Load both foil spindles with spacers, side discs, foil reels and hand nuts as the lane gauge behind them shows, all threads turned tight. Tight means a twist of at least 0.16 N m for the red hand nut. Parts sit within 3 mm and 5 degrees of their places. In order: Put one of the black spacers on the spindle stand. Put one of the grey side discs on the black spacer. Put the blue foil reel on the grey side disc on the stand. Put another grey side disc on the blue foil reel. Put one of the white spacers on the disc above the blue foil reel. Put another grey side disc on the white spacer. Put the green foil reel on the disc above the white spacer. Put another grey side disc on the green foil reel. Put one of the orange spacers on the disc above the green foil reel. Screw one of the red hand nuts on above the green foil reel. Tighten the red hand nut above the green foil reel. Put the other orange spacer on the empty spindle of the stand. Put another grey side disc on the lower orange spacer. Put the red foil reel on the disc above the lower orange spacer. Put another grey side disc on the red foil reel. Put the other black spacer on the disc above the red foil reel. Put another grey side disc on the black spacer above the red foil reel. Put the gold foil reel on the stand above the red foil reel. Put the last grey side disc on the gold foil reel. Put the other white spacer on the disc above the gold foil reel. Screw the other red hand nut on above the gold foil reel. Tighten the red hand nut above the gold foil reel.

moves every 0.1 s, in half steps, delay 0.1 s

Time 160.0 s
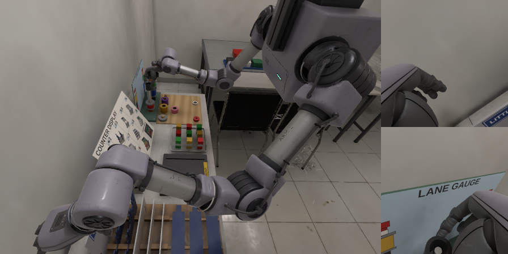C543 R443650504476594476434502575018t514521624i522565625m505545563r488543556l472540550e550623484 L444620290499600502600500503096t515512623i526395624m505394625r484394622l460398603e539605309

R500594500
R502584501
R500560500
R500538500
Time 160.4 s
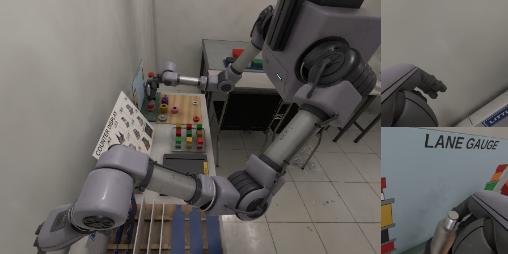C543 R443669504476594476434503575018t514521624i522565625m505545563r488543556l472540550e552624481 L444620290499600502600500503096t515512623i526395624m505394625r484394622l460398603e539605309

R499516502t504514498
hold
hold
hold
